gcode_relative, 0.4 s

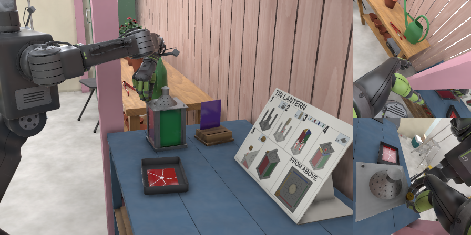R 489 -84 988, 0 0 -100, -91 -43 0, 22, tips 15 28 124, 24 65 125, 7 65 125, -10 40 66, -22 39 60. L 328 325 1132, 31 -83 -46, -79 -49 37, 96, tips 15 12 123, 21 -106 124, 4 -106 125, -13 -107 122, -28 -104 102. Base. Camera -386 -1243 1427, 62 70 -34, 75 -66 0

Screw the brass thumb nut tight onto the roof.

T1 G91 G1 X0.0 Y0.0 Z0.0 A0.2 B-0.1 C-2.2 S2.0
T1 M100 (thumb) 1.6 13.8 -4.0
T1 M100 (index) -0.4 -6.8 -2.0
T1 M100 (middle) -0.9 -5.7 -2.3
T1 M100 (ring) 0.1 -0.3 -4.2
T1 M100 (little) 1.1 0.3 -3.3
